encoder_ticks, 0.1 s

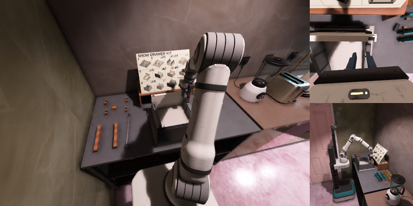R joints 23 27 100 0 53 -28, 553 -207 202, 1 0 -100, 9 -100 0, 29. Torso joints 566. Base. Camera 3 133 739, 68 -15 -71, -21 -98 0
2309,2352,3187,2052,2647,1728,29,566,0,0,2048

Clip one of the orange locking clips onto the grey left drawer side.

2243,2317,3198,2052,2676,1696,34,566,0,0,2048
